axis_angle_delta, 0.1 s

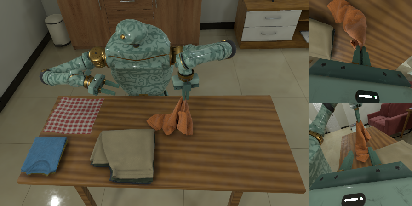R 443 -92 999, 18 96 -21, 98 -19 0, 45. L 515 259 1010, -1 1 -100, -16 99 1, 4. Base. Camera 1371 221 1827, -70 -9 -70, -6 100 -7

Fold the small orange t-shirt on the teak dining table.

right position: 0.0 0.2 0.0; rotation: -1.00 0.02 -0.01 0.2
left position: 0.0 0.3 -0.1; rotation: -0.99 -0.03 -0.11 0.3; gripper: 0.0
base: 0.0 2.9 0.0
